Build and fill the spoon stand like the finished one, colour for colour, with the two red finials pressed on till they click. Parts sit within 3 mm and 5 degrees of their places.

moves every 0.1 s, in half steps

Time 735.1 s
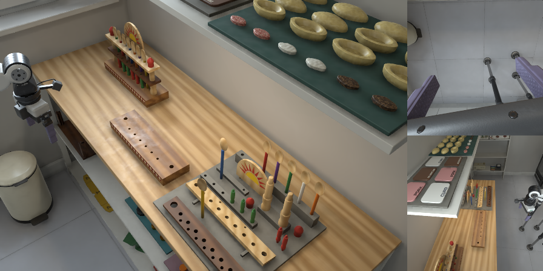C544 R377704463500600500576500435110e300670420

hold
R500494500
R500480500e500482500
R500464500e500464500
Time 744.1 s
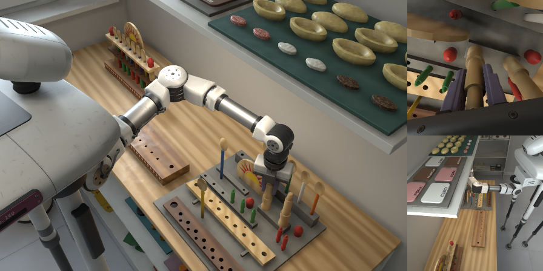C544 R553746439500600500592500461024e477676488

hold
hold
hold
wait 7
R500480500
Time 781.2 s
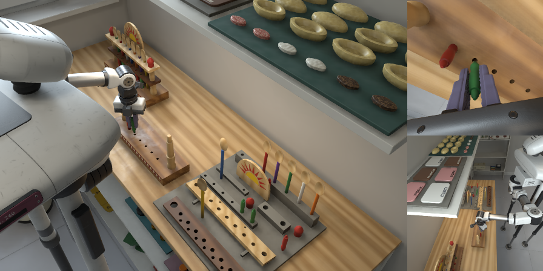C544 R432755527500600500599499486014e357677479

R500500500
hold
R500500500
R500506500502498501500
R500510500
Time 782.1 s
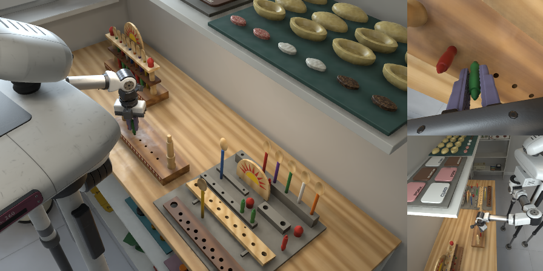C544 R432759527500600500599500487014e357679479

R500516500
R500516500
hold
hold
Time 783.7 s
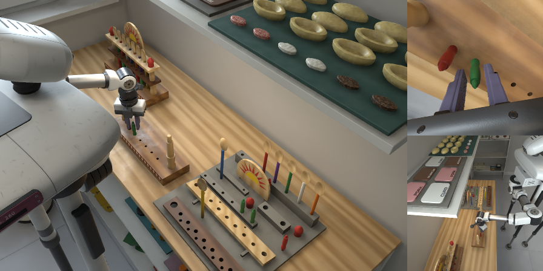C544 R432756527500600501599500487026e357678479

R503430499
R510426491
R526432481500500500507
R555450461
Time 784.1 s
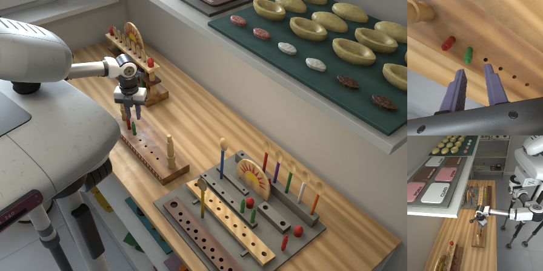C544 R436741524500600501599500487026e358670477

R584472444
R601488431
R605494426
R605498426
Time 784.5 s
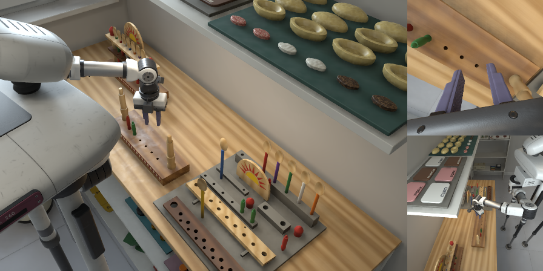C544 R457738510500600501599501487033e368666485

R605500426
R605500426498500499500
R603500426
R599502421e598514546
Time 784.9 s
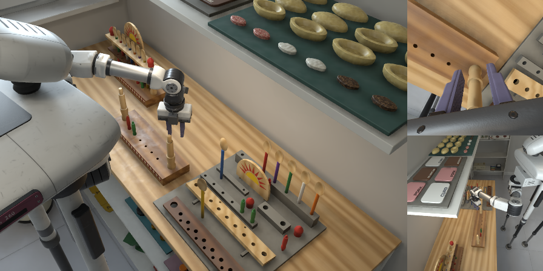C544 R479738495499600500599501487033e387664496

R597502416e603524544
R592502412e605514534
R587502408
R583506403
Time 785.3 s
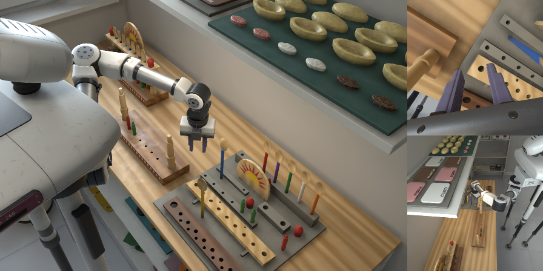C544 R498739476500600500599501487033e410666503

R583508403
R584512406
R584516406
R582520405
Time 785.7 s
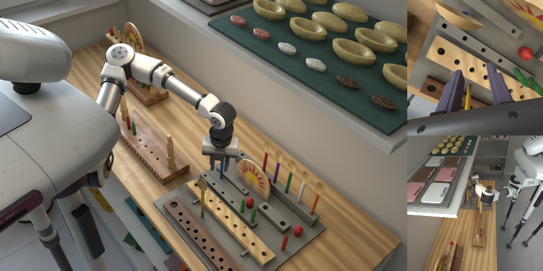C544 R515742456499600500599501487033e436666503

R579522406
R572522416499502497500
R561524431
R544522450
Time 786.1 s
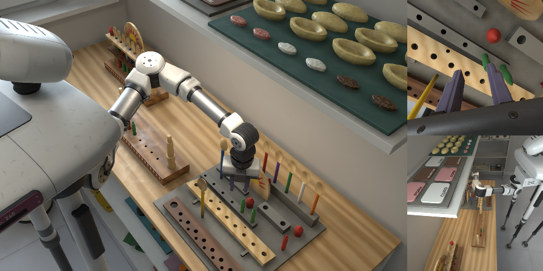C544 R530747440500600500599500486033e459669497

R529518465
R516510483
hold
R500500500
hold
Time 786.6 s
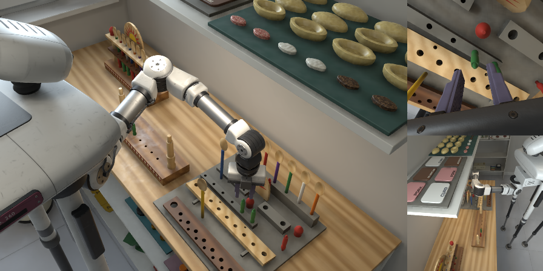C544 R533749436501600500599499486033e465671494

R500500500
hold
R500508500
R500524500
R500542500
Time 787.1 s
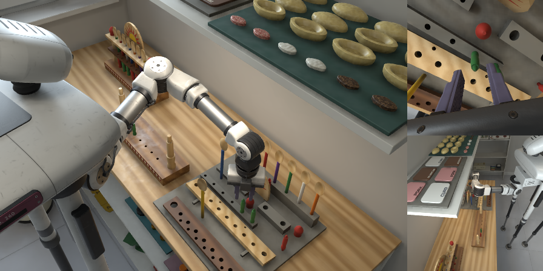C544 R533752436501600500599499486033e466672495

R500558500
R500560500
R500550500
R500534500
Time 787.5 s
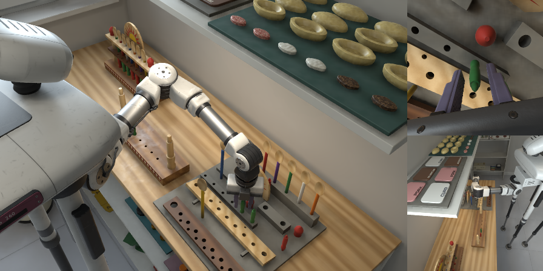C544 R533763437500600500599500487033e468678495

R500522500
R500512500
hold
hold
R500498500500498500467
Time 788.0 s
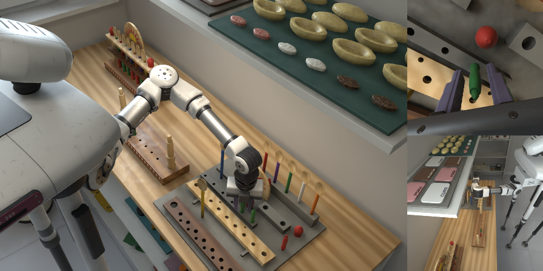C544 R533765436501600500599499486033e468679495

hold
R500500500500500500500
hold
hold
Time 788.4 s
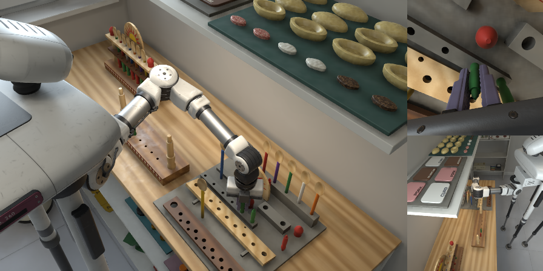C544 R533765436501600500599499487014e468679495

hold
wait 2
R500480500
R499460502
R497446503
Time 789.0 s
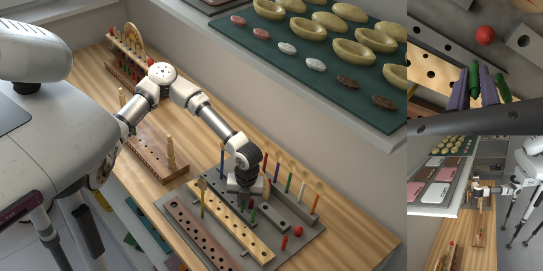C544 R533760437501600500599499487014e467677495

R490442509
R473440527
R450444548
R429454567
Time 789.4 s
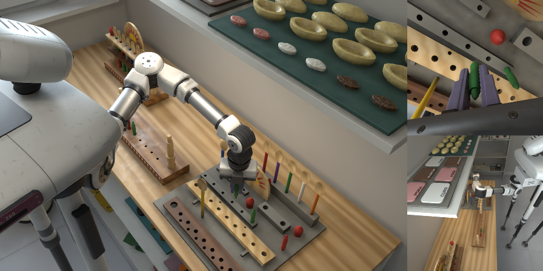C544 R525748444501600500599499487014e458670498

R415466578
R410474583
R411480585
R413484588
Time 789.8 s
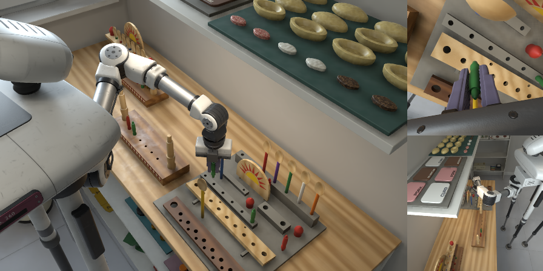C544 R506742461501600500599499487014e431666504

R417488592
R421496598
R426504601
R428510602
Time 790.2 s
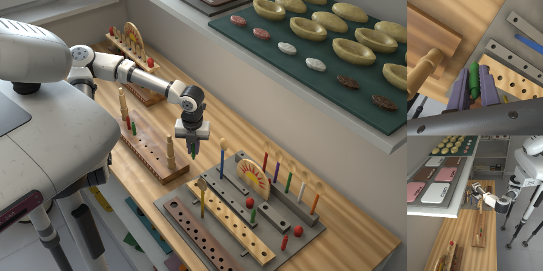C544 R490742481501600499599499487014e405667503

R425512600
R415516591
R405518580
R398520571
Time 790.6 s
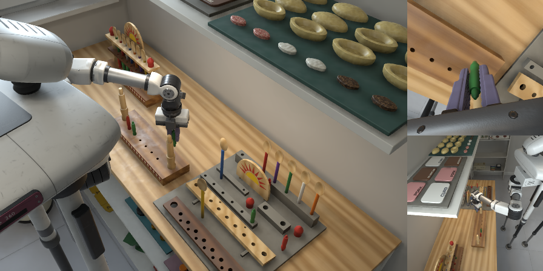C544 R471745499501600500599499487014e384671497

R396522565
R397524564501500503500
R398524562
R408524553
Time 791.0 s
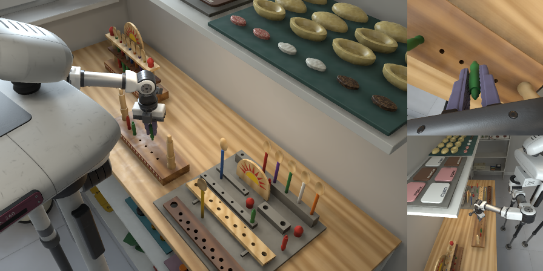C544 R449750512500600500599500487014e366674486

R423526545
R443524534
R462520522
R482512512
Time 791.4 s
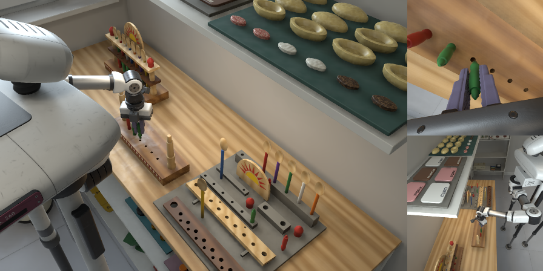C544 R438755518500600500599500487014e359677480

R494504504
hold
hold
R500504500501500498500
R500510500
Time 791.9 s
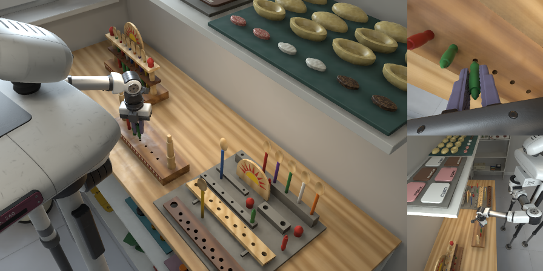C544 R438756519500600500599500487014e359677480

R501514498
R503514499
R500516500
R500516500
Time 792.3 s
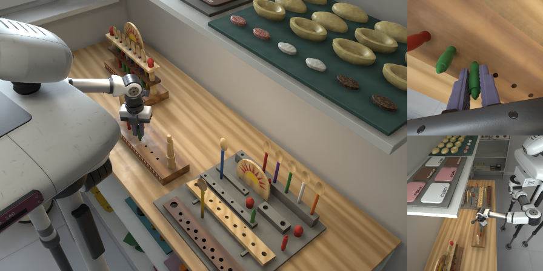C544 R438759519501600500599500487014e358679480

R500516500
R500516500
hold
hold
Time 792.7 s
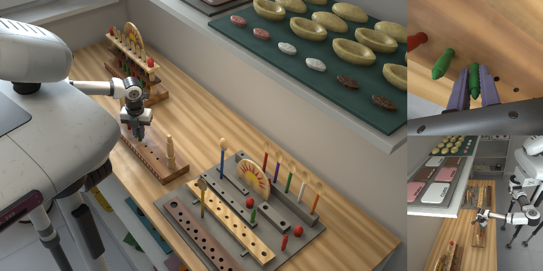C544 R438761519501600500599499487014e359680481

hold
R500500500500500500512
hold
hold
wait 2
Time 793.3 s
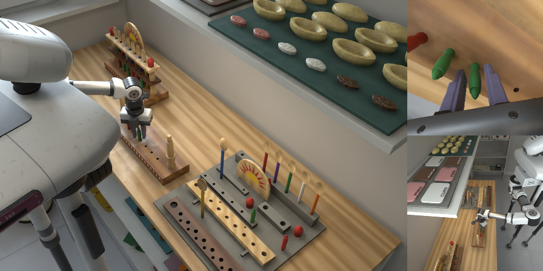C544 R438761519501600500599499487026e359680481

hold
R500490500
R500470500
R500448500
R500434500
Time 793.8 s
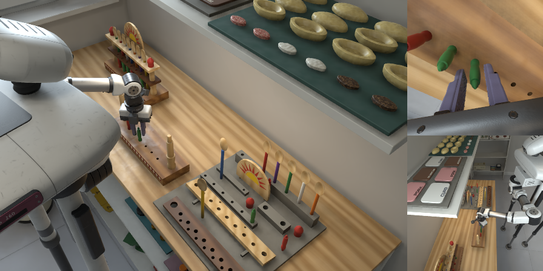C544 R438756519501600501599500487026e358677480

R506430496
R516428489
R539440476500500500507
R571460459
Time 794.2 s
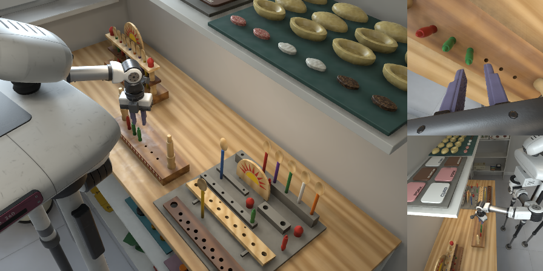C544 R442741516501600501599500487026e360670479

R594480446
R605490437
R606496435
R606498434
